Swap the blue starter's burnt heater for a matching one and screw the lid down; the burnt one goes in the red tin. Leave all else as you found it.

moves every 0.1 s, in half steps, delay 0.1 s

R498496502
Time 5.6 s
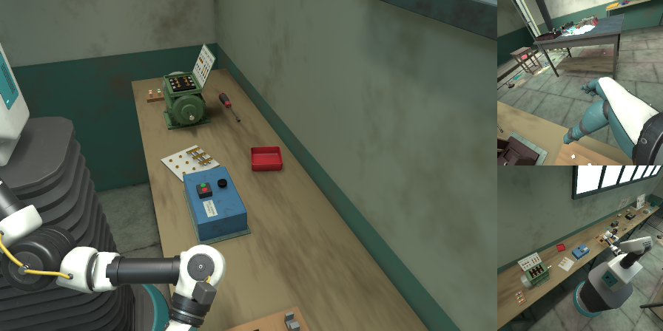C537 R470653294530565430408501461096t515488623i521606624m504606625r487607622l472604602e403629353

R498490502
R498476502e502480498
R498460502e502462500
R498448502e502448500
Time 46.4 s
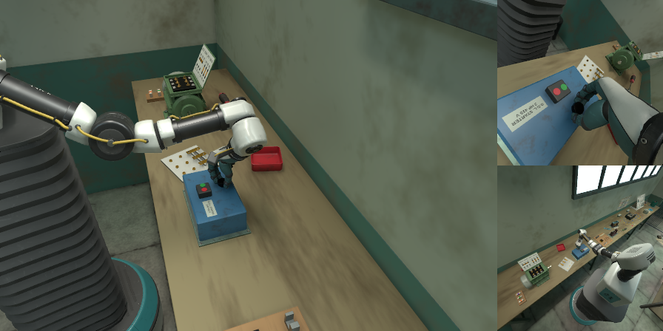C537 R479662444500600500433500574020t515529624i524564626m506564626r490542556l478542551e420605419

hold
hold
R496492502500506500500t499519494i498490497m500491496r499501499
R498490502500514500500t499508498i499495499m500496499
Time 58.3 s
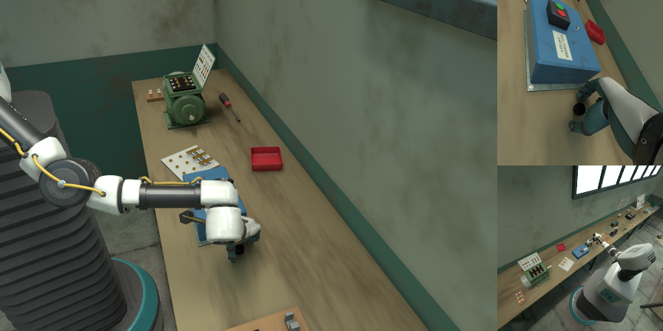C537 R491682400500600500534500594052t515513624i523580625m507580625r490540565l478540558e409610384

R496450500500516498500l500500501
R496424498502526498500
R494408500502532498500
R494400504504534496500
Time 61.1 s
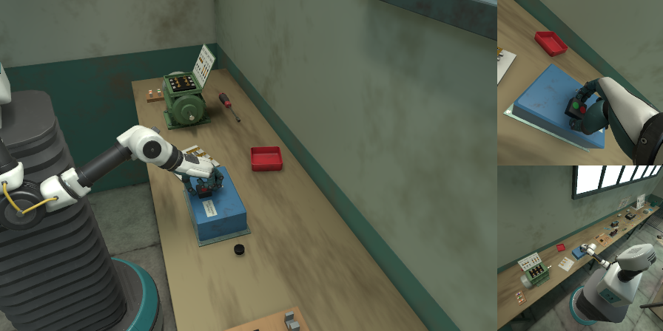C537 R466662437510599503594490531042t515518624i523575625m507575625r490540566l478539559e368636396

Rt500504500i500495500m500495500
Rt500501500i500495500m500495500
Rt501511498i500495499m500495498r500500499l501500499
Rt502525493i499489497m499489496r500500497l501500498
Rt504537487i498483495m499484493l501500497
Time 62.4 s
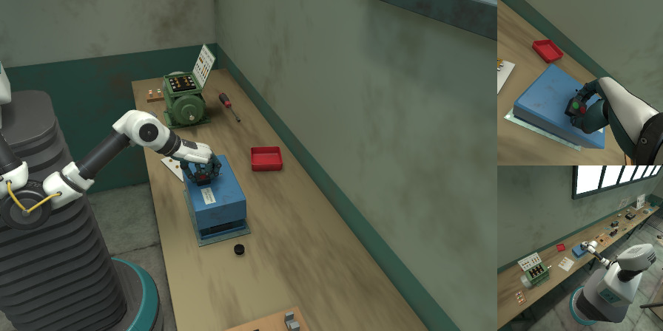C537 R466648437510599503594490531032t515522624i524570625m506570625r490541559l478540553e373635395

R567430491r500501498l500501498
R597460487
R611482486
R617494486r500501499
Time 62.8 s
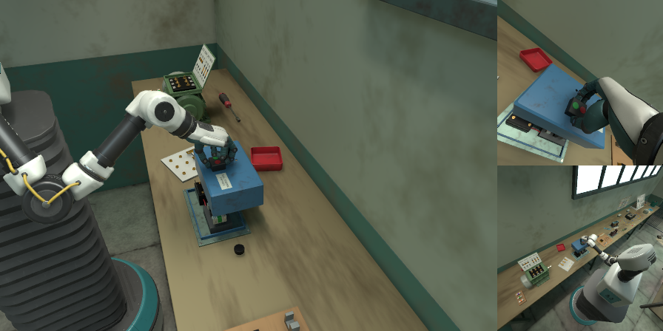C537 R480637435509600503594490532032t515522624i524570625m506570625r490542557l478541551e388629393

R615496486
R615496486
R611500486
R591528489
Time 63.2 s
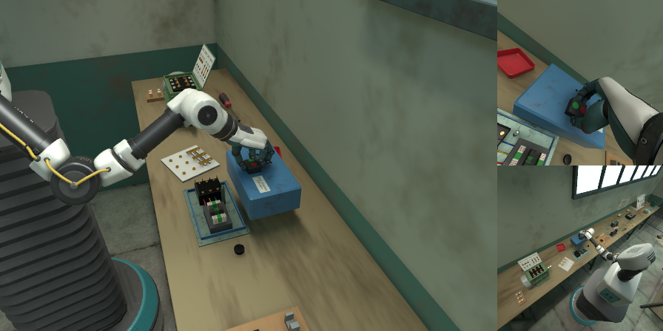C537 R504637431509600503594491532032t515522624i524570625m506570625r490542556l478541551e404621399

R563564491
R530592496
R510594499
R496584502
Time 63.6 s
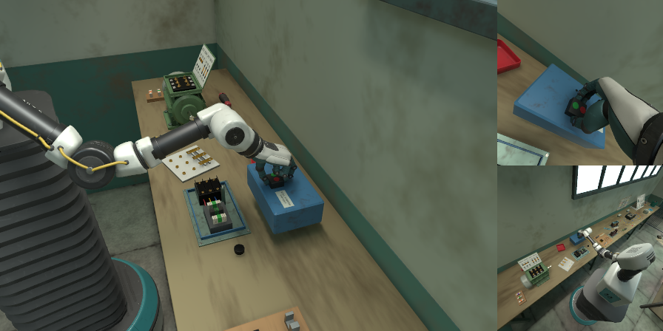C537 R516652429509600503594491531032t515522624i524569625m506570625r490542556l478541551e411616407

R494564502
R496542502
R496528502
R496512502
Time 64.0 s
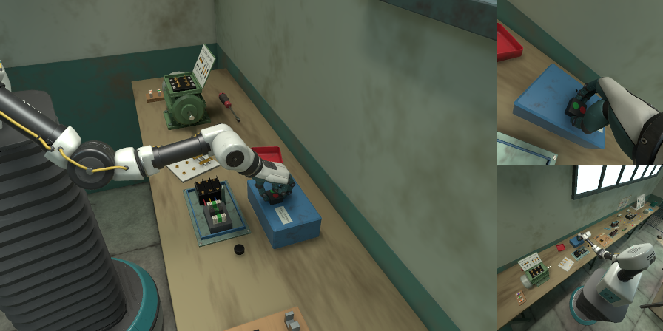C537 R516663430509600503594490531032t515522624i524569625m506570625r490542556l478541551e410618408

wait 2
Rt502521495i499489498m500490497
R498496500t500502500i500499500m500499500
R498494502t500498500i500502500m500502500
Rt500497500i500504500m500504500
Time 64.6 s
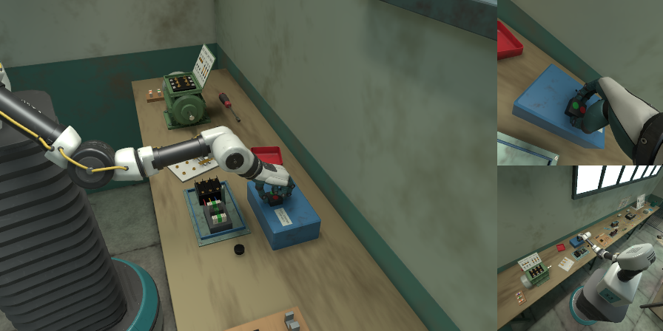C537 R516663430509600503594490531035t515521624i524570626m506571626r490542556l478541551e409618409

R498492502t500492500i500509500m500509500r500499502l500499501
R498486500t500491500i500509500m500509500r500499504l500499503
R496474500t500495500i500505500m500505500
R496464500r500499506l501499505
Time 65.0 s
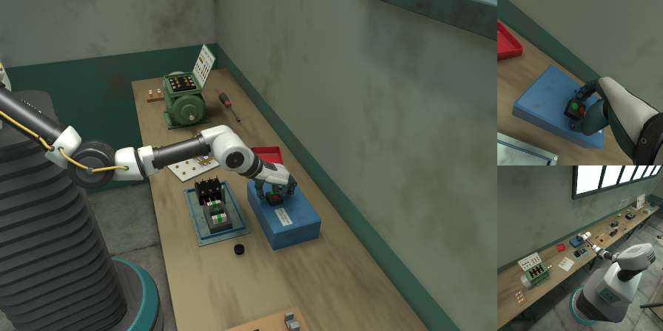C537 R516662430510599503594490531052t515513624i524580626m506580626r490541559l478540553e410618409

R498456502t500501500
R498458502r500499504l500500503
R498470502l500500502
Rr500500502l500500502
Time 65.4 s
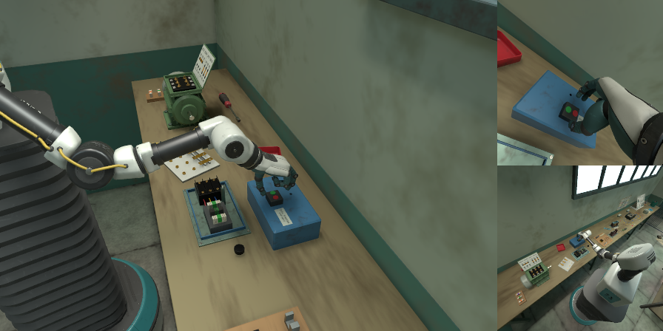C537 R516655430510599503594490531052t515513624i524580626m506580626r490540564l478540557e410617408

hold
R496496500
Rl501499501
hold
Ri499502500
Rt500494501i498508501m499489495
Rt500485501i495517501m499473480
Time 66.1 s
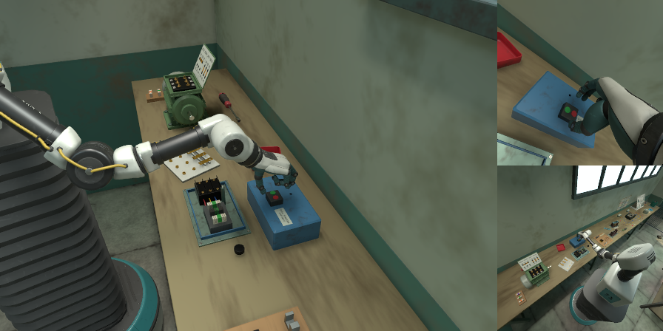C537 R516654430510599503594490531052t515513624i524580626m506580626r490540566l479539560e410617407

Rt500479499i494520499m500467462
Rt501482498i494516497m500478459
Rm501491472
Rm501499489
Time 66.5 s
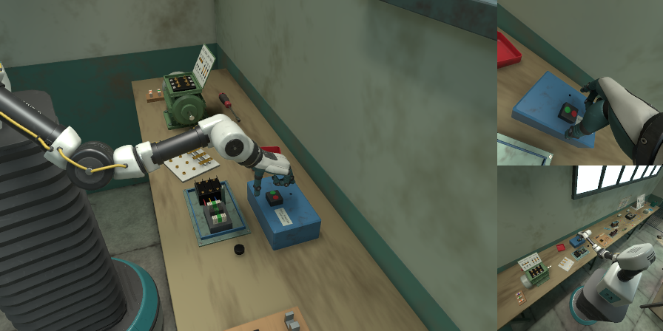C537 R516654430510599503594490531066t515492624i517603625m505545587r490540566l479539560e410617407

Rm500500495
Rm500500498
R496496502t499508501i499495501
R480496501496500500500t499516501i499488501
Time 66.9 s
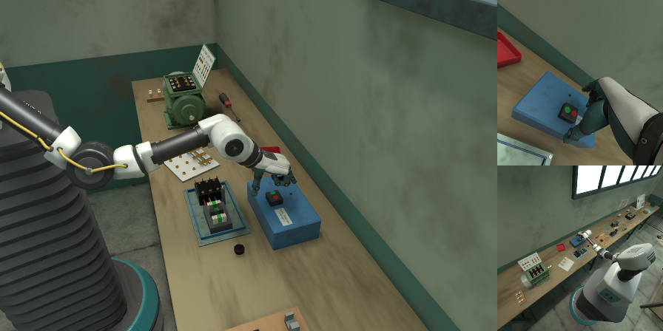C537 R516654430510599503594490531070t516489623i515604624m506544575r490540566l479539560e410617407

R460496502490500499500t500515501i500488501
R430498504482500499500t500512500i500492499
R408498505476502499500t500512500i500492499
R390500506472502499500t500506500i500490500
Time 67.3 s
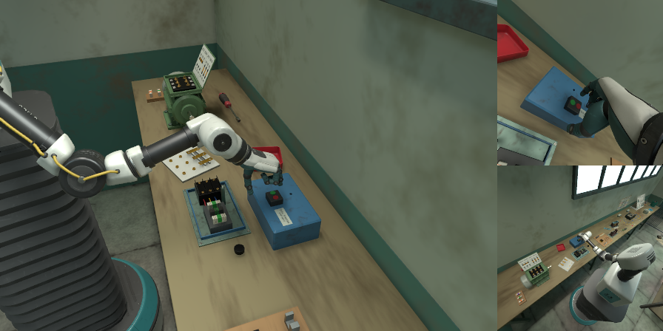C537 R507655430510599495594492532045t515507625i515589626m506544574r490540566l479539560e405621406

R386502504470502498500t500505500i500495500
R388510504470500498500t500503500i500495500
R396516505470500498500t500506500i500493500m500500499l500500499
R414518503476502499500t500501500i500497500m500499500l500501500
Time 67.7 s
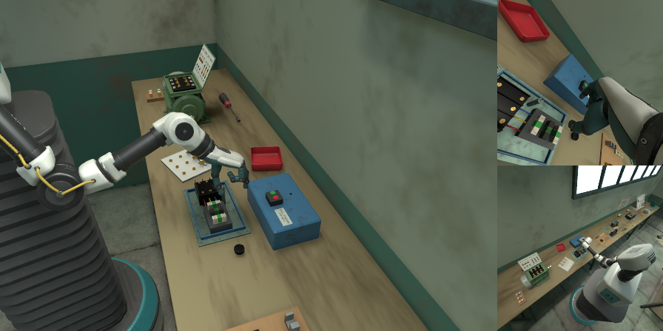C537 R485656430512596475595497532033t515514625i515581625m506544574r490540566l479539560e388632407

R438516503482502499500t501510499i501489499m500500499r500500499l500500499
R468510502t500499500i500501500m500500501r499500500l500500501
Ri500503500
R498498502r500500501
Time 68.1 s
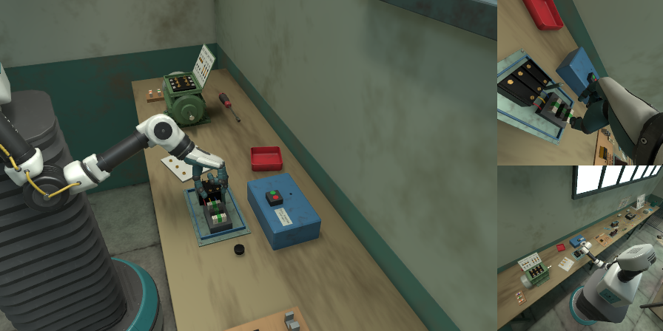C537 R474659430512593465595499531026t515518624i515575625m506544574r490540566l479539560e375637411

hold
hold
R500512498m500500499l500500499
R500526494
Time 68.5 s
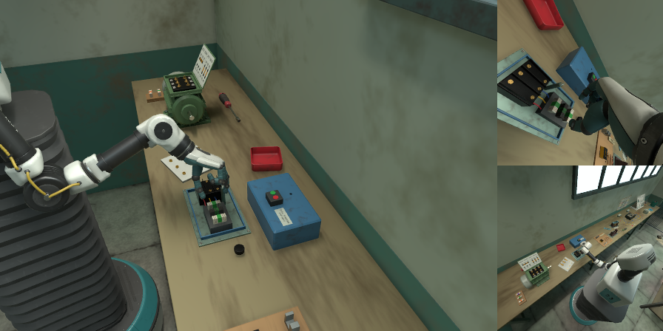C537 R474659430512593465595500532031t515515625i515578625m506544575r490540566l479539560e375637411

R501544490
R503550490
R502548492
R500534496
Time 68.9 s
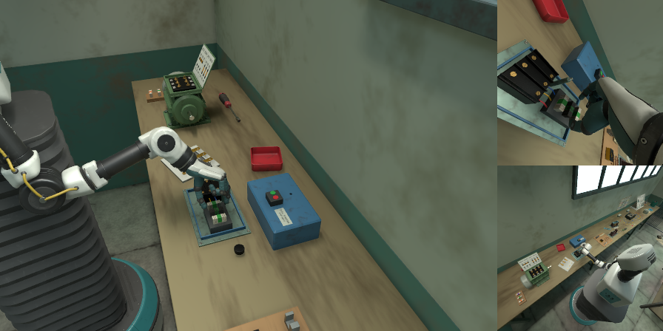C537 R475668428512593465595500532031t515515625i515578625m506544574r490540566l479539559e374637409

R498524500
R498518502
hold
hold
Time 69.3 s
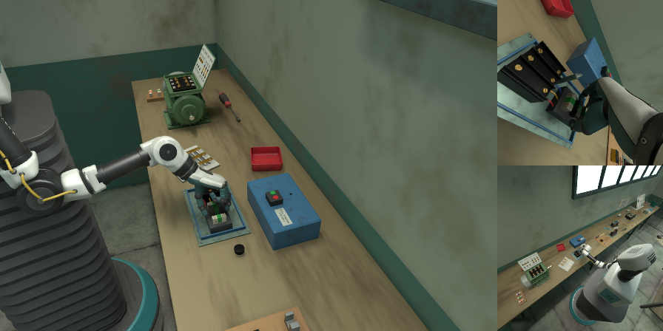C537 R475674428512593465595500532031t515515625i515578625m506544574r490540566l479539559e373637409

hold
Rt500506500i500495500
hold
Ri500495500
R498498502t500505500i500495500
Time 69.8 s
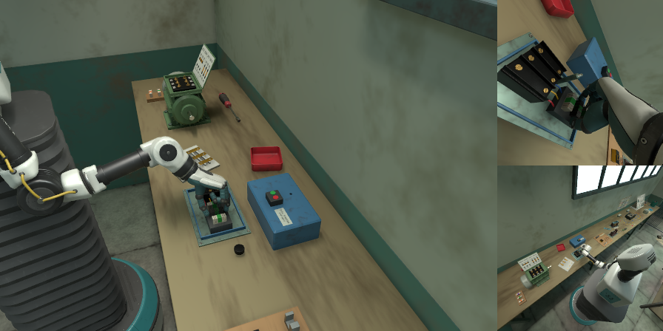C537 R475674428512593465595500532024t515520625i515574625m506543574r490540566l479539559e373637409

Rt500504500i500495500
Rt500500499i500495500
Rt501513497i501486497m500500499r500500498l500500499
Rt503528491i504473491m500500497r500500497l501500498
Rt504539485i506463484m500500497r500500497l501500497
Rm500500497r500500497
